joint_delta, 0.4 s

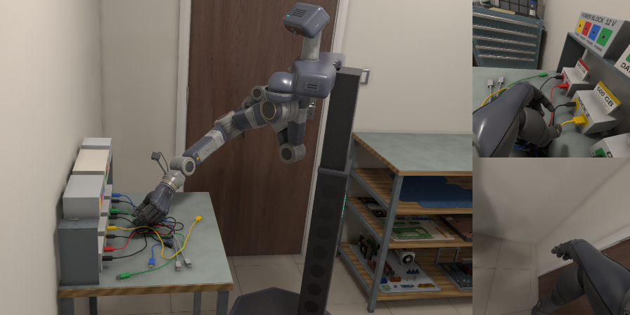R joints 27 5 -3 128 14 -98 -17, 390 -279 134, 0 0 -100, 100 0 0, 96, tips 15 -12 123, 21 106 124, 4 106 125, -13 107 122, -28 104 102. L joints -30 60 111 92 -73 -16 79, 450 525 73, 63 40 -67, 53 -85 0, 14, tips 15 -27 124, 15 -67 125, 6 -44 74, -10 -41 65, -21 -39 59. Torso joints 662. Base. Camera -224 1760 834, 26 -90 -36, -95 -30 8

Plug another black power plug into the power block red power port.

R499501500500499499501500 L511588435585424309362499t500500500i500500500m500500499r500501501l500500500 B500500500
